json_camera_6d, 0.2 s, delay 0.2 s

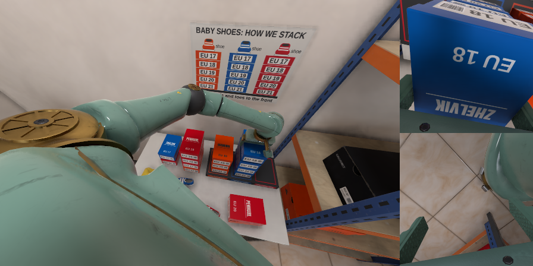R 233 819 549, 0 63 77, -75 -52 42, 110. L 258 61 653, 5 44 90, -98 -15 13, 98. Base. Head 41 50. Camera 1506, 0 -64 -77
{"right": {"position": [0.233, 0.819, 0.549], "rotation": [-0.664, 0.577, -0.476, -0.747, -0.515, 0.420], "gripper": 0.110}, "left": {"position": [0.258, 0.061, 0.653], "rotation": [-0.192, 0.886, -0.421, -0.980, -0.149, 0.132], "gripper": 0.098}, "base": [0.000, 0.000, 0.000], "head": [0.714, 0.880]}

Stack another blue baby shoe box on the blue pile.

{"right": {"position": [0.233, 0.819, 0.549], "rotation": [-0.664, 0.577, -0.475, -0.747, -0.515, 0.420], "gripper": 0.110}, "left": {"position": [0.258, 0.070, 0.666], "rotation": [-0.192, 0.888, -0.418, -0.980, -0.147, 0.137], "gripper": 0.110}, "base": [0.000, 0.000, 0.000], "head": [0.713, 0.880]}
